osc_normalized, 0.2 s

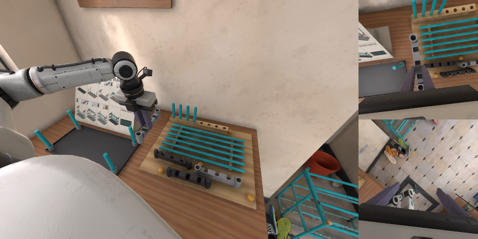R 300 -420 266, 0 0 -100, -57 -82 0, 128. L 377 435 181, 15 5 -99, 35 -94 1, 21. Base. Head 40 40. Camera 135 55 571, 59 49 -64, 64 -77 0

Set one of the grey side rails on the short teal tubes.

[0.000, 0.000, 0.000, 0.000, 0.000, 0.000, -1.00, -0.161, 0.262, 0.015, 0.000, 0.000, 0.000, 1.00, 0.000, 0.000, 0.000, 0.000, 0.000]
